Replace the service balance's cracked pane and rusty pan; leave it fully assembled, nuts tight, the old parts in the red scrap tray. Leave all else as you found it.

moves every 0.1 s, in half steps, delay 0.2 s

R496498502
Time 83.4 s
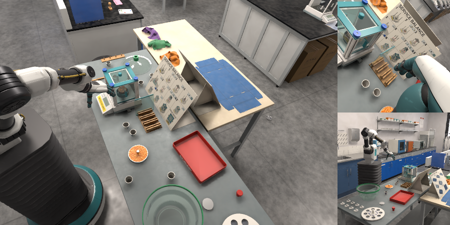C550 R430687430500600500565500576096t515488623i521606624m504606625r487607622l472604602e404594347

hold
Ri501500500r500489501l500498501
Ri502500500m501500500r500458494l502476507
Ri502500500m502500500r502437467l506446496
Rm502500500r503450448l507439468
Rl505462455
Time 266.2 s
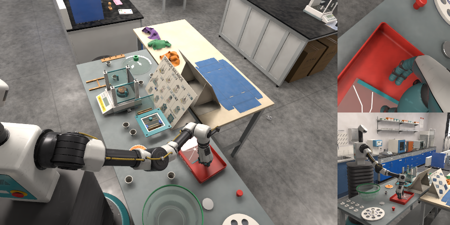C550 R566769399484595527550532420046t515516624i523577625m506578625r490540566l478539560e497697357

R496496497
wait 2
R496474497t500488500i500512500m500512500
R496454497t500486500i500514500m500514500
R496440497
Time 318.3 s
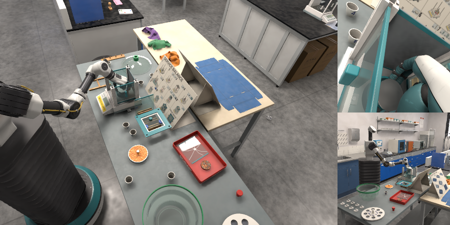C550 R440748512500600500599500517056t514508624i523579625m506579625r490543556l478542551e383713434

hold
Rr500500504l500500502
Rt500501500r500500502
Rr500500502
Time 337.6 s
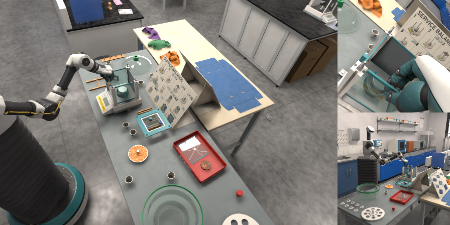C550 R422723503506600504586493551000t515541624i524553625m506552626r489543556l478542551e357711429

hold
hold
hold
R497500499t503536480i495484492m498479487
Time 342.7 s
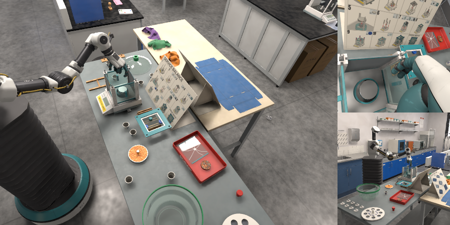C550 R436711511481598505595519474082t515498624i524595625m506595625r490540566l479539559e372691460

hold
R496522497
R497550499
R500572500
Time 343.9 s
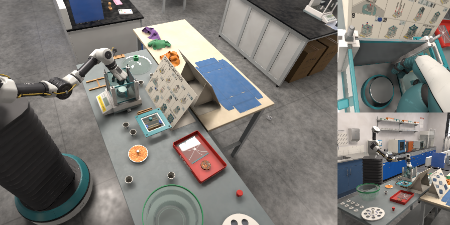C550 R438738512481598505595519475082t515498624i524595625m506595625r490540566l479539559e370698456

R497522499
R494510501
R491502500
R491496500
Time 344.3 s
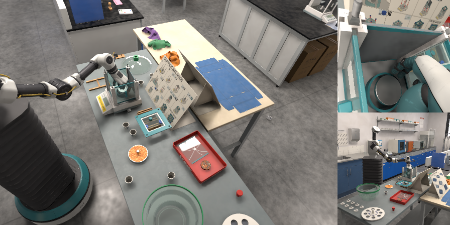C550 R438745512481598505595519475082t515498624i524595625m506595625r490540566l479539559e369700455

R493494499
R493496499
hold
R495496498
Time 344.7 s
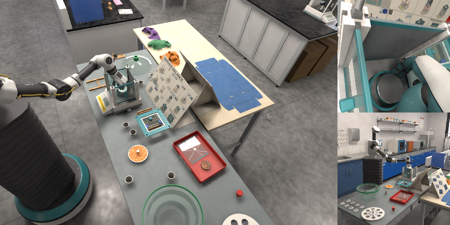C550 R437746512481598505595519475082t515498624i524595625m506595625r490540566l479539559e369700455

hold
hold
hold
R495498498
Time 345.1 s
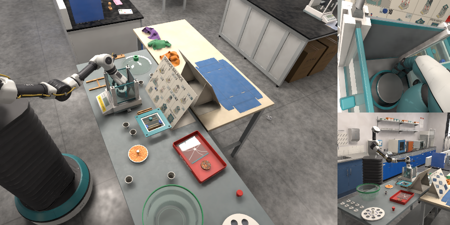C550 R436746512481598505595519475082t515498624i524595625m506595625r490540566l479539559e368701455

hold
R495496498
hold
hold
hold
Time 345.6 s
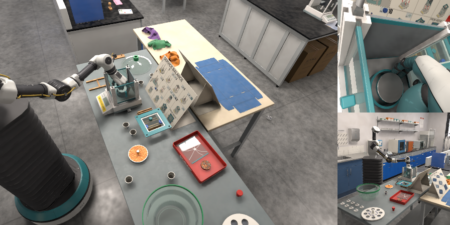C550 R436746512481598505595519475082t515498624i524595625m506595625r490540566l479539559e368701455

R504494500
R511490499
R510474497
R504464498
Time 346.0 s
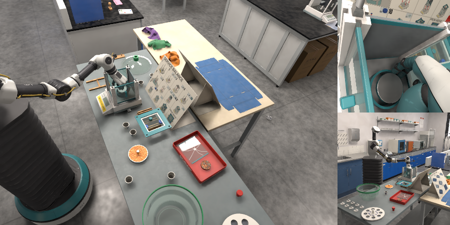C550 R437746512481598505595519475082t515498624i524595625m506595625r490540566l479539559e368701455

R497468499
hold
R497494499
hold
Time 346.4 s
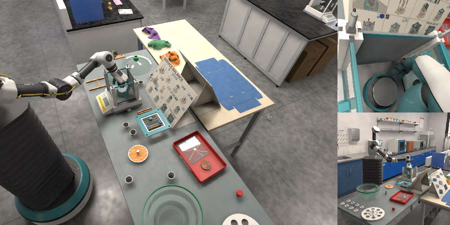C550 R438741512481598505595519475082t515498624i524595625m506595625r490540566l479539559e370699455

hold
R497474499t500512500i500487500m500488500
R497452499
R497436499t500512500i500488500m500488500
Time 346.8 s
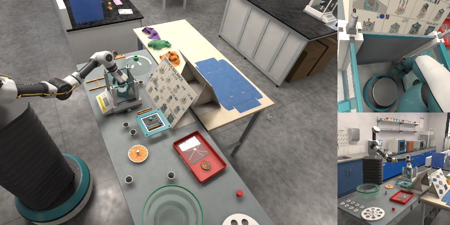C550 R438741512481598505595519475081t515499624i524595625m506595625r490540566l479539559e370699455

R496436497t500511500i500488500m500488500
R497436499t500511500i500495500m500489500
R497438499i500495500m500495500
R497438499t500502500i500497500m500497500
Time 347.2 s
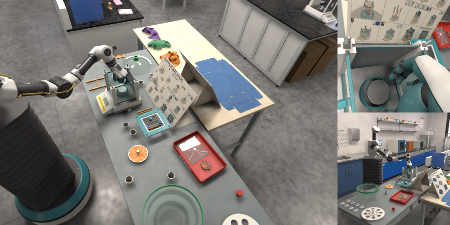C550 R438730512482598505595519475048t515515624i524577625m506578625r490540566l479539559e370697456

R497438499t500501500i500498500m500498500
R497436499t501515497i499492499m500491498r500500498l500500498
R496438497498498501500t501507499i500496500m500497499r500500499l500500499
R500446491495486503500t500498500i500501500m500502500r500500501l500500501
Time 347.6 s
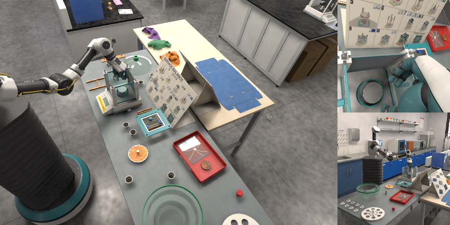C550 R438719512481598505595519474038t515520624i524574625m506572625r490540566l479539559e372694459

R505458481490472503500
R515472457485454506500i500502500
R523486435483444507500
R530496415481436506500
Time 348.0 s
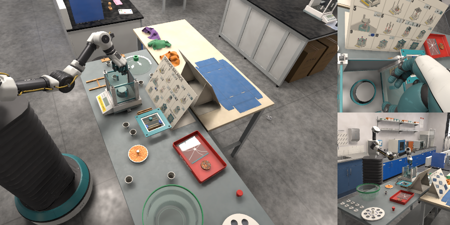C550 R439709509480598499597520485035t515522624i524573625m506572625r490540566l479539560e374690460

R534504408482434505500
R533512406482434508500
R532518409482436510500
R532524414481436511500
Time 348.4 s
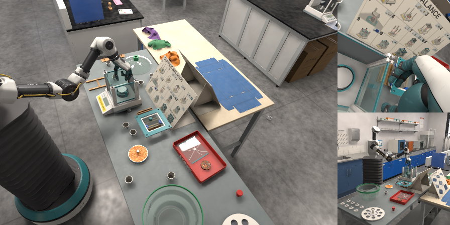C550 R446709493481596478594525524036t515521624i524572625m506572625r490540566l479539560e381695450

R533528415482436512500
R533532415482436512500
R535534414483436514500
R533540411484436516500
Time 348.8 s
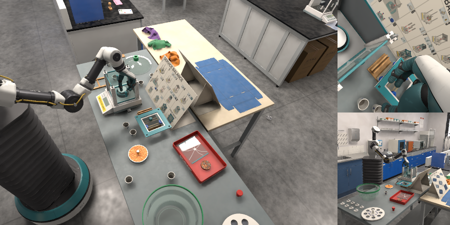C550 R453715475487590459573537557036t515521624i524572625m506572625r490540566l479539560e390699435

R533544406482436517500
R532546405483438514500
R531546403483438514500
R528544402482436512500
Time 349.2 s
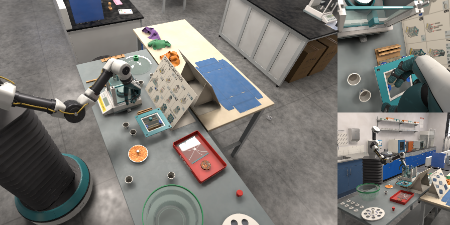C550 R461723457500583445539551577036t515521624i524572625m506573625r490540566l479539560e397699419

R526544403483436511500
R524542402482436510500
R523542401482436510500
R522540403482434510500
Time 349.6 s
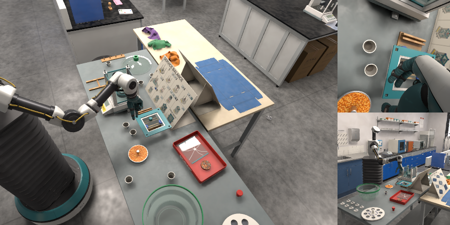C550 R468733438518577439500562578036t515521624i524572625m506573625r490540566l479539560e400698405

R521538406484438509500
R518534417487446509500
R515526432491460509500
R508512461497476506500
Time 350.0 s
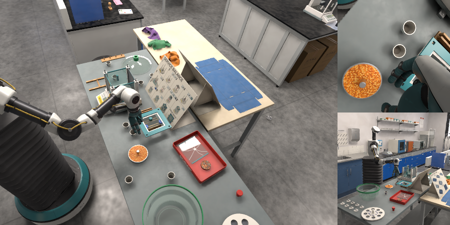C550 R474741419539572443465569563036t515521624i524572625m506573625r490540566l479539560e402696391

hold
hold
hold
hold
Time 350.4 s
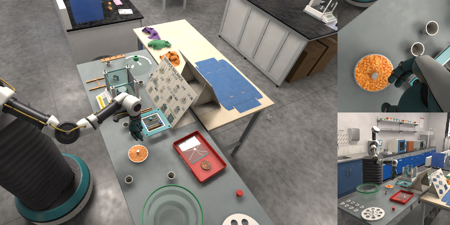C550 R476744412545572447454569555036t515521624i524572625m506573625r490540566l479539560e402693384

hold
R497498499
B504501499
B510502496
B517504493
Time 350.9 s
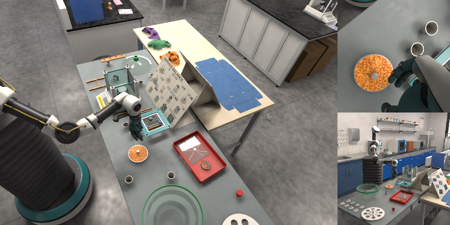C550 R476744413545572447454569555036t515521624i524572625m506573625r490540566l479539560e402694385

B524506490
B530508488
B536509485
B541510484
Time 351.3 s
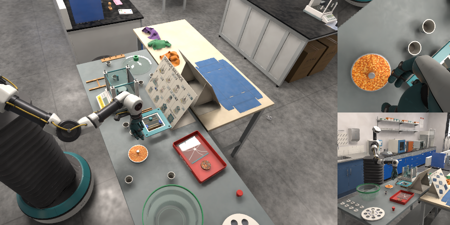C550 R478744415544572447455569556036t515521624i524572625m506573625r490540566l479539560e403694389

B545510482
B547511481
B550512479
B550512479
